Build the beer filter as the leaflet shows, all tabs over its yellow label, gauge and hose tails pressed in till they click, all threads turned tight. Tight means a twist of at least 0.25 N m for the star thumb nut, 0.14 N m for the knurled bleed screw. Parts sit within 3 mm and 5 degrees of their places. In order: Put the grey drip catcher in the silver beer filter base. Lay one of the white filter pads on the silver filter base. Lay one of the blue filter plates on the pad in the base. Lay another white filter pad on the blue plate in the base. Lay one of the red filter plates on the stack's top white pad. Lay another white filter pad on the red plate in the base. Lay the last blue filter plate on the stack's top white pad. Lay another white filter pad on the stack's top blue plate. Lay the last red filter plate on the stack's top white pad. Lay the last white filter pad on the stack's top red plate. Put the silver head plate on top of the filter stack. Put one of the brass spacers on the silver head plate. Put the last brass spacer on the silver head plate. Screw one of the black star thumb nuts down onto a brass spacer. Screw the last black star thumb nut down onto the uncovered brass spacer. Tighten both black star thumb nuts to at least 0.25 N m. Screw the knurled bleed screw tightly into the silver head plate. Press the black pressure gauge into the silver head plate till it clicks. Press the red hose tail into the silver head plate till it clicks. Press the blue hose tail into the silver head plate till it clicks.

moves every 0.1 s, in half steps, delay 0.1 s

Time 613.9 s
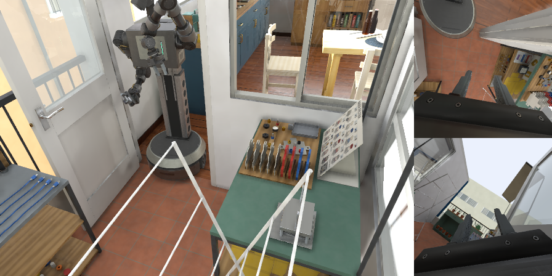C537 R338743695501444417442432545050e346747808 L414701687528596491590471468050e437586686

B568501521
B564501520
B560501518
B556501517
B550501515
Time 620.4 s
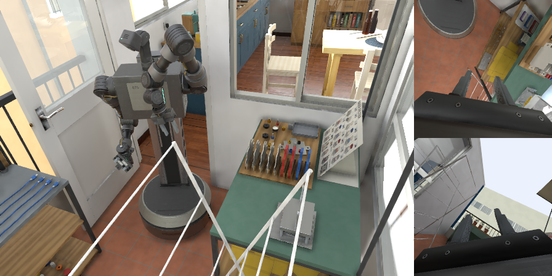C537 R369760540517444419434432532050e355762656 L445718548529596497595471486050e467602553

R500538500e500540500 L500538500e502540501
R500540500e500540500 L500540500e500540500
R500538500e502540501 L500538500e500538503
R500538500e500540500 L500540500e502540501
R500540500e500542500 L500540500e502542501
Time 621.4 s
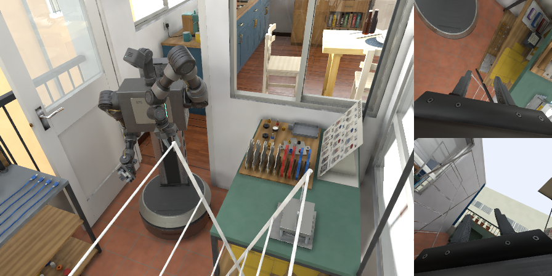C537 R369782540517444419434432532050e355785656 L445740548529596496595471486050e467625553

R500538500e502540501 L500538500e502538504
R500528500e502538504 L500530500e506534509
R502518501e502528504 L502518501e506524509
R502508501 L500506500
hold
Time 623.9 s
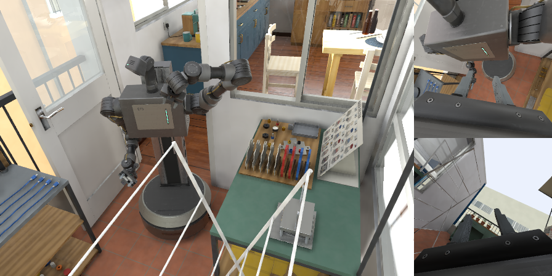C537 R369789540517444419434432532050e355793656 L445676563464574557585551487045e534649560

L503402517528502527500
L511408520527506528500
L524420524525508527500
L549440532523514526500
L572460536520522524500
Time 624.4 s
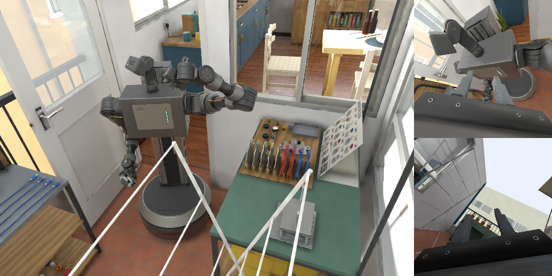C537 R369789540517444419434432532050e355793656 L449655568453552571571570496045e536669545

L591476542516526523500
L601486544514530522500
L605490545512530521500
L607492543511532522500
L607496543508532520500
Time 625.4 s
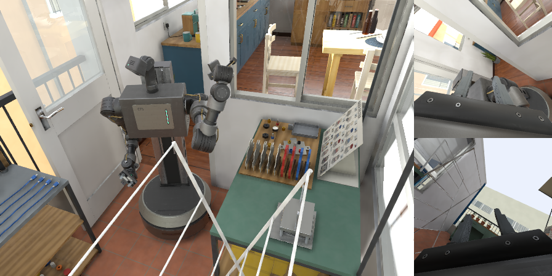C537 R369789540517444419434432532050e355793656 L503655591482535592539588474045e486704514

L597558532472530495500
L597558529472530495500
L598556527472530495500
L600556528472530495500
L600558528470530494500
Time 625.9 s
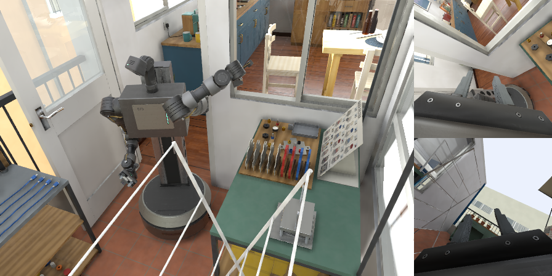C537 R369789540517444419434432532050e355793656 L529670600504557582530577444045e459667526

L599558526469530495500e525396572
L599556526469530495500
L598556527470528494500
L599556526470528494500
L598554525470528494500
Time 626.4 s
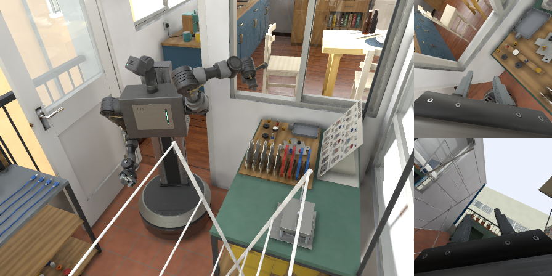C537 R369789540517444419434432532050e355793656 L555685608524576560515558420045e469641543

L598554525470528494500e581438583
L598554525469528495500
L598552525469528495500
L596552526470528494500
L598550525472528495500e606486589
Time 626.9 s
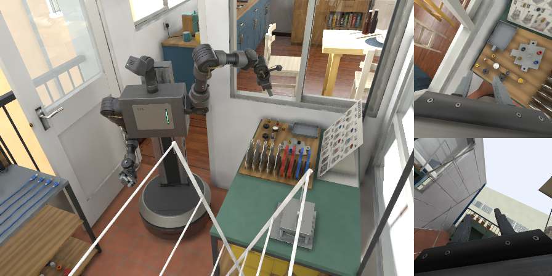C537 R369789540517444419434432532050e355793656 L584702615538589526492531405045e498625571

L596550523472526495500e616508574
L595550525470526494500e622522573
L592548525470526494500e620534579
L585542525475524494500e607540580
L571536521479520495500e590544573
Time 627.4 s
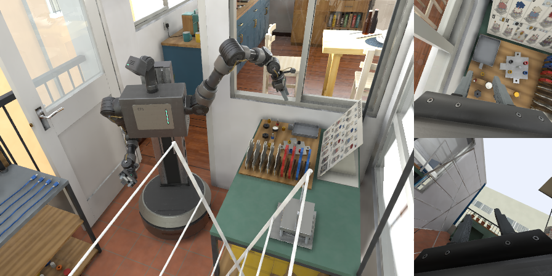C537 R369789540517444419434432532050e355793656 L608715622543590494470507405045e529631591

L548522512483514496500e562536551
L528510505490508498500e537524528
L513504502495504497500e519514511
L506502502e510508502
hold
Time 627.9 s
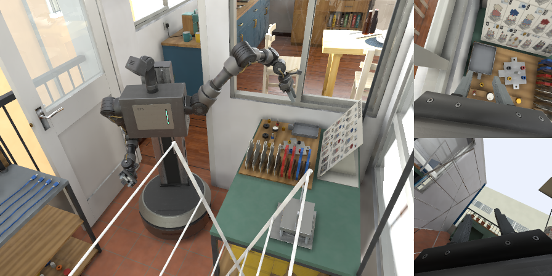C537 R369789540517444419434432532050e355793656 L616719624543588483463500407045e539638598

hold
hold
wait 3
L500500500e507508493
L500506500e514514488
L500518500e520520485
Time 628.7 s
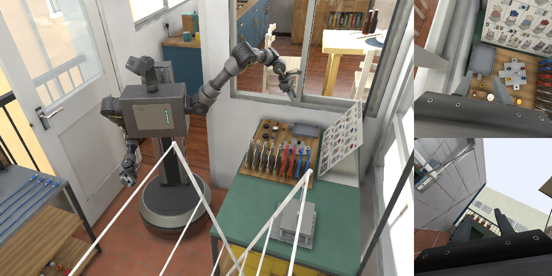C537 R369789540517444419434432532050e355793656 L616719624544588483463500407045e540639597

L498540499e533534477
L498560499e546552469
L501580498e551562472
L501594498e552570478
L498596499e549572483
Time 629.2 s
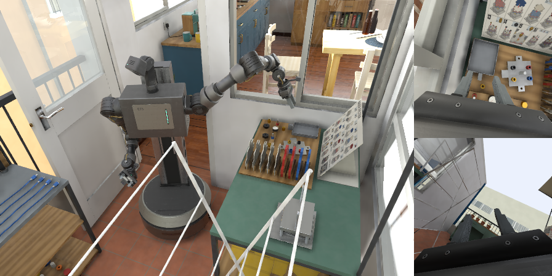C537 R369789540517444419434432532050e355793656 L616734624544588483463500407045e552653590

L499592502
L500576500
L498558499e524540497
L497536500e519536491
L500518500e512524494
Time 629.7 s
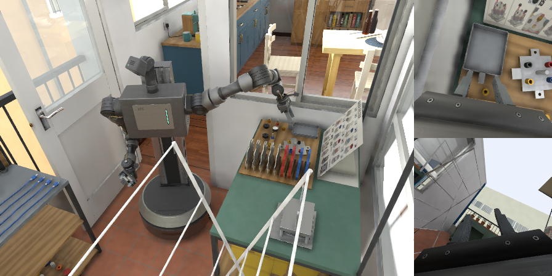C537 R369789540517444419434432532050e355793656 L616755624544588483463500407045e560666588

L500506497e505512496
L499502502
hold
L500500500
hold
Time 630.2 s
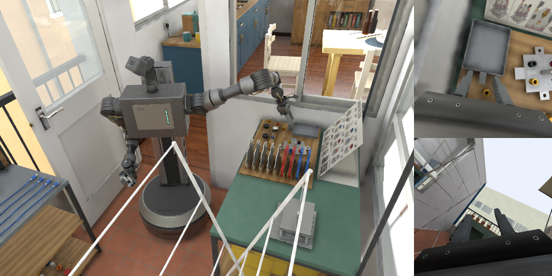C537 R369789540517444419434432532050e355793656 L616757624544588483463500407045e561668588

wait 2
L500504500
L498512499
L498526499
L500538497
L500544497
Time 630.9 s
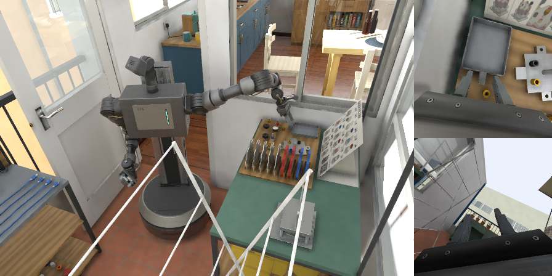C537 R369789540517444419434432532050e355793656 L616760624544588483463500407045e562669588

L500542500
L499528502
L500514500
hold
hold
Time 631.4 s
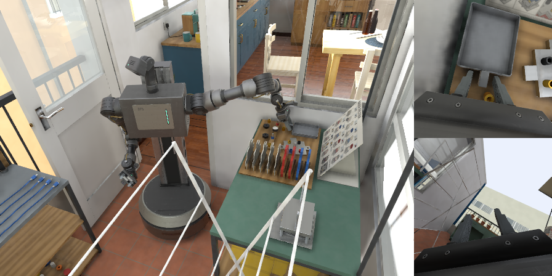C537 R369789540517444419434432532050e355793656 L616769623544588483463500407045e564674589

L498500499500500500460
L498500499500500500460
L500500500500500500460
hold
hold
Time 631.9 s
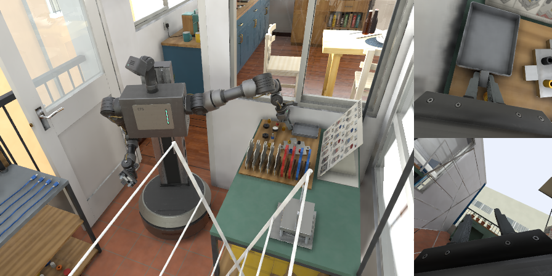C537 R369789540517444419434432532050e355793656 L616769623544588483463500407016e564674589

hold
L500498500
L498490499
L495480494
L487464481
L478448465
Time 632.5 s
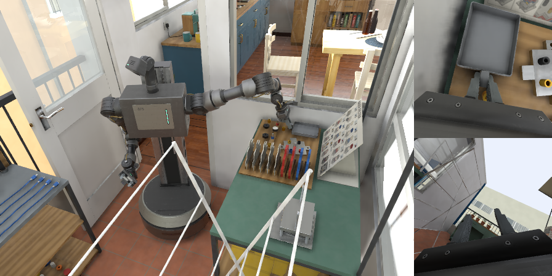C537 R369789540517444419434432532050e355793656 L615766622543588483464500407015e563673588

L469438447
L459434432
L455436425
L453436421
L453436421
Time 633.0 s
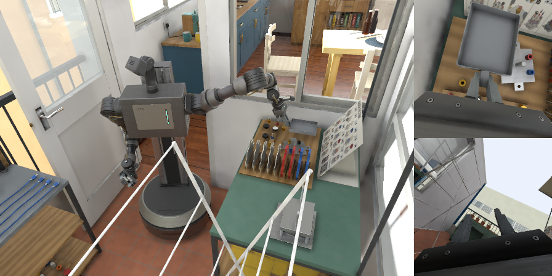C537 R369789540517444419434432532050e355793656 L604748604544588483464501407015e547657569

L451436420
L453436421
L453436421
L453436421e403470444
L451442420e402476451
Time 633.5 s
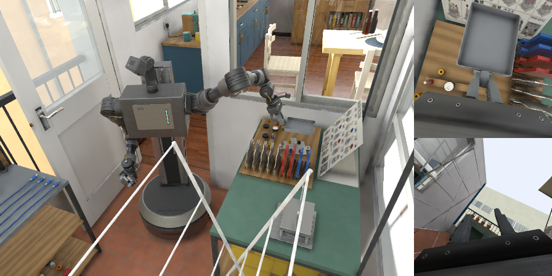C537 R369789540517444419434432532050e355793656 L591731582544588483464500407015e523649551

L451452417
L449466413
L447482409
L445492405
L445496405
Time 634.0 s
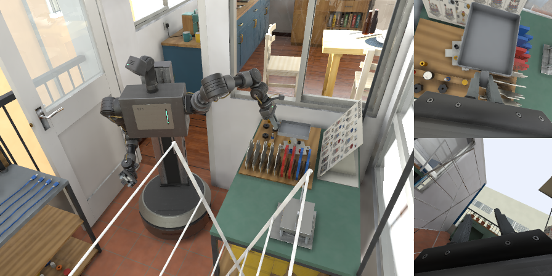C537 R369789540517444419434432532050e355793656 L579723560544588483464500407015e502649539

L443498404
L443498404
L443498404
L443500404e415530485
L443500404
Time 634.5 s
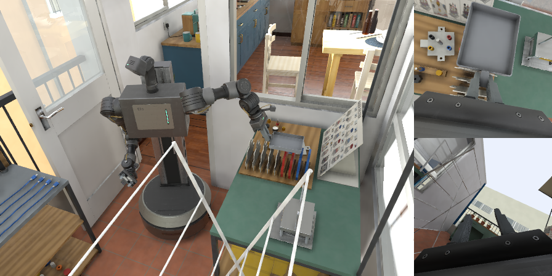C537 R369789540517444419434432532050e355793656 L563723534544588483464500407015e477658528

L445502405498500499500
L445510408
L447526412
L451538417
L454552419
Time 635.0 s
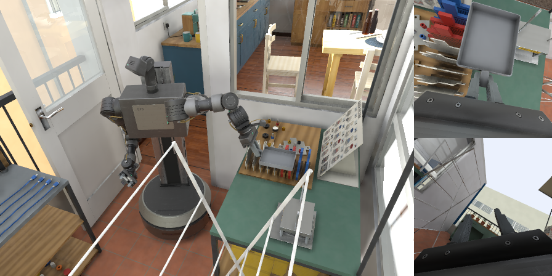C537 R369789540517444419434432532050e355793656 L548728507544588483464500407015e456671525

L455564425
L455568425
L455568425e474546492
L455568425
L456566427
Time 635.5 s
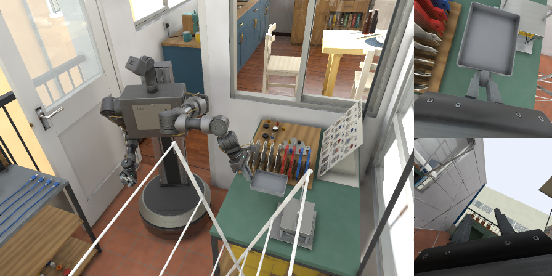C537 R369789540517444419434432532050e355793656 L537745488544588484464500407015e450682522

L457566429
L461566431
L466560444
L475548458
L488530479
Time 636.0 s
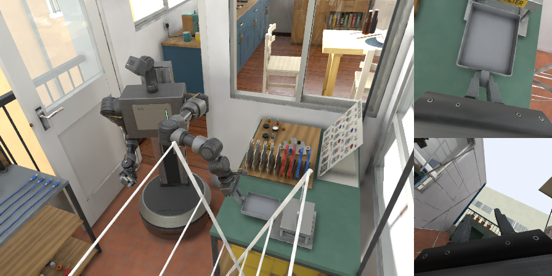C537 R369789540517444419434432532050e355793656 L526762471544588483464500407015e447694520

L496516492
hold
L500502500
hold
hold
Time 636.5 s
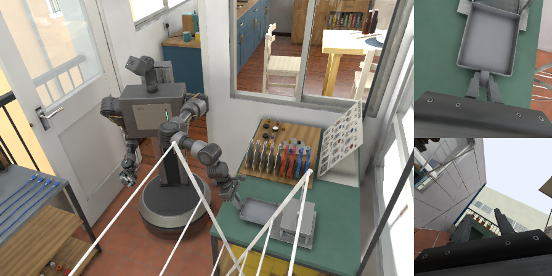C537 R369789540517444419434432532050e355793656 L525766469544588483464500407015e447697520

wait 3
L504498498
L513500495
L527500490
L540500484
L557500479
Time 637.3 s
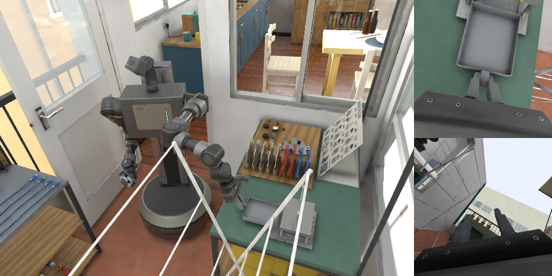C537 R369789540517444419434432532050e355793656 L531766466544588483464500407015e453697518

L567500474
L571500472
L574500471
L573500473
L567498474
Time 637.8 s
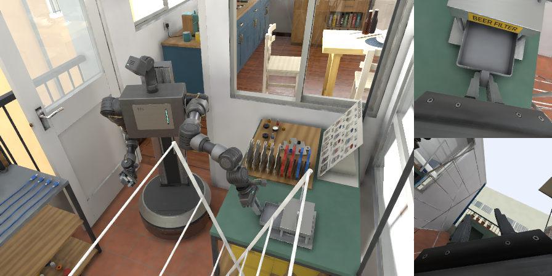C537 R369789540517444419434432532050e355793656 L550766459544588483464500407015e475698514

L558498477
L544498482
L527498490
L513498495
hold
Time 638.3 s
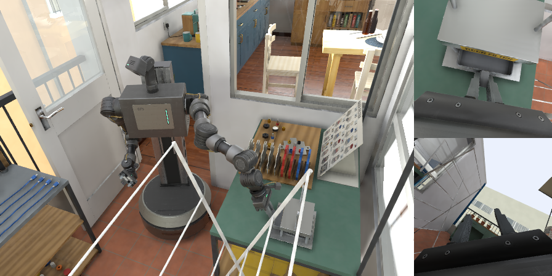C537 R369789540517444419434432532050e355793656 L560766455544588483464500407015e490698515

hold
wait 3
L500500500
L501502498
L502508501
L502512501
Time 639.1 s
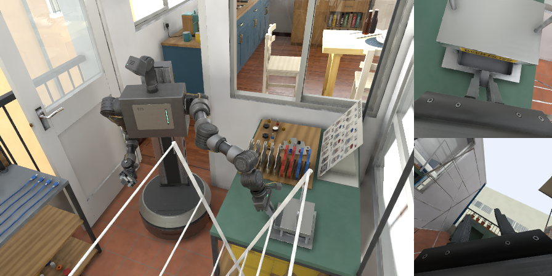C537 R369789540517444419434432532050e355793656 L560767455544588483464500407015e490698515

L500510500
L498506499
hold
L500500500
hold
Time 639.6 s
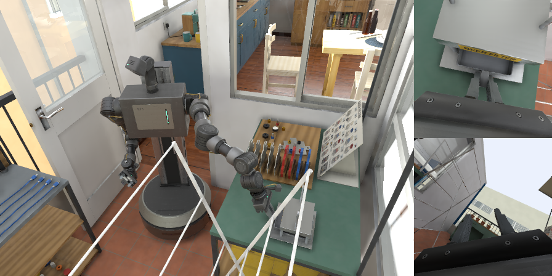C537 R369789540517444419434432532050e355793656 L560769455544588483464500407015e490700515

hold
L500500500500500500530
hold
hold
hold
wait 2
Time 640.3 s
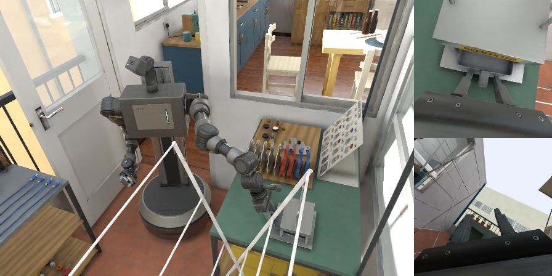C537 R369789540517444419434432532050e355793656 L560769455544588483464500407045e490700515

L500494500
L500482500
L500460503500500500513
L500438507
L502416511500500503500
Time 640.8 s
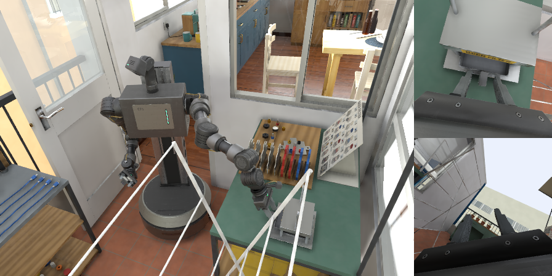C537 R369789540517444419434432532050e355793656 L561761456544588483464500407058e489695515

L503400517502500504500
L506396526503498507500
L507404539503498510500
L511418557504496512500
L516432575506496516500
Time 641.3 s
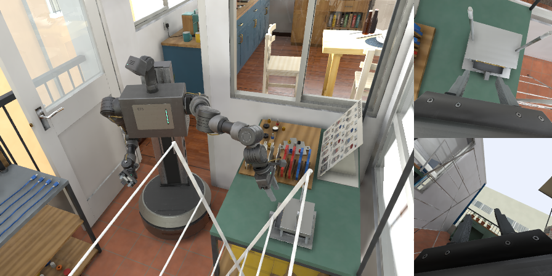C537 R369789540517444419434432532050e355793656 L562735465538591485465499406058e494676521

L518444586508494520500e534428539
L519450594508494523500e539420549
L518452600508494523500e543418557
L519454601508494523500e547424565
L519454601508494523500e555434568
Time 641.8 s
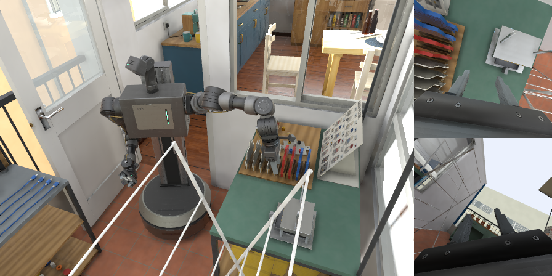C537 R369789540517444419434432532050e355793656 L567722487521597492470499405058e501660531

L519456601508494523500e557442569
L518462596508494523500e555450571
L516470585506494519500e547460565
L515480566505496513500e532472552
L509490543e518482530
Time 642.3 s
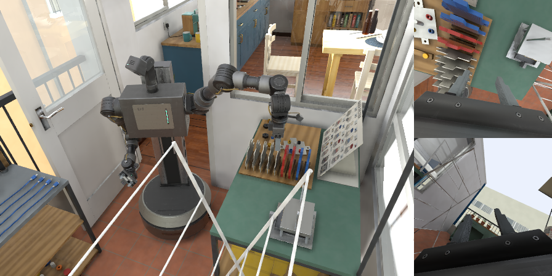C537 R369789540517444419434432532050e355793656 L572712513502600499475499403058e515643552

L504496522503500502500e505492513
L500498510
L499500504502500501500
hold
hold
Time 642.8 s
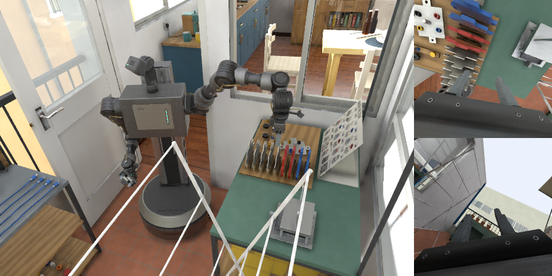C537 R369789540517444419434432532050e355793656 L572711517500600500475500403058e516642554

hold
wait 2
B500500498
B500500489
B501500473
L498498496 B501500461
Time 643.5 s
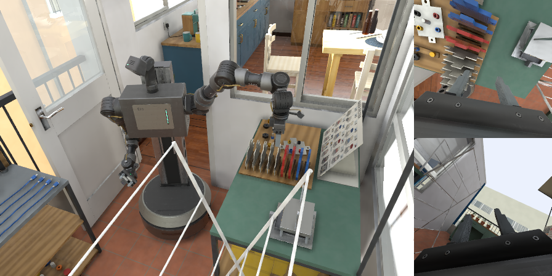C537 R368789540516444419434432533050e355793657 L571712515500600500474500403058e516642553

B501500461
R497500500 B501500474
L502500504
R502498501
hold
